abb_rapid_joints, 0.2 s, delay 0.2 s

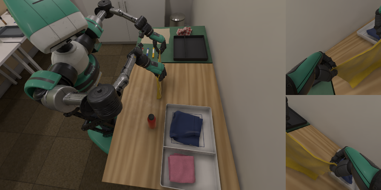R joints 111 15 -103 107 58 -75 97, 472 86 226, 7 4 -100, 99 8 7, 0, tips 15 42 123, 21 56 125, 4 56 124, -13 51 122, -27 53 109. L joints 71 92 -65 130 66 -55 47, 458 302 230, 6 -9 -99, -100 0 -6, 0, tips 16 -41 124, 22 -56 125, 4 -54 124, -13 -51 122, -27 -52 110. Torso joints 249. Base. Camera 530 -492 876, -17 55 -82, 98 15 -10
T_ROB_R: MoveAbsJ [110.9,14.6,-103.3,107.4,57.8,-75.3,96.6], vmax, fine, tool0;
T_ROB_R: g_MoveTo 0.0;
T_ROB_R: Set_thumb [15.3,42.3,122.9];
T_ROB_R: Set_index [21.0,56.3,125.4];
T_ROB_R: Set_middle [3.9,56.4,124.4];
T_ROB_R: Set_ring [-12.8,51.5,121.7];
T_ROB_R: Set_little [-27.2,53.2,109.5];
T_ROB_L: MoveAbsJ [70.9,91.8,-64.6,129.7,65.6,-55.1,47.4], vmax, fine, tool0;
T_ROB_L: g_MoveTo 0.0;
T_ROB_L: Set_thumb [16.3,-41.4,123.5];
T_ROB_L: Set_index [21.6,-55.9,125.1];
T_ROB_L: Set_middle [3.9,-54.3,124.4];
T_ROB_L: Set_ring [-12.6,-50.9,121.6];
T_ROB_L: Set_little [-27.5,-52.4,109.5];
Set_torso [249.3];
Set_base [0.0,0.0,0.0];

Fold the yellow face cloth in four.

T_ROB_R: MoveAbsJ [108.9,13.6,-105.4,102.6,56.1,-71.7,95.6], vmax, fine, tool0;
T_ROB_R: Set_thumb [16.2,52.2,119.0];
T_ROB_R: Set_index [20.3,47.9,122.3];
T_ROB_R: Set_middle [4.0,55.7,124.3];
T_ROB_R: Set_ring [-12.8,52.1,121.7];
T_ROB_R: Set_little [-27.2,53.1,109.5];
T_ROB_L: MoveAbsJ [69.3,86.9,-65.7,124.5,62.5,-54.3,47.2], vmax, fine, tool0;
T_ROB_L: Set_thumb [16.6,-57.0,117.4];
T_ROB_L: Set_index [20.6,-45.9,121.3];
T_ROB_L: Set_middle [4.5,-52.4,123.2];
T_ROB_L: Set_ring [-12.6,-50.8,121.6];
T_ROB_L: Set_little [-27.4,-52.4,109.5];
Set_torso [250.8];
Set_base [0.0,0.1,0.0];
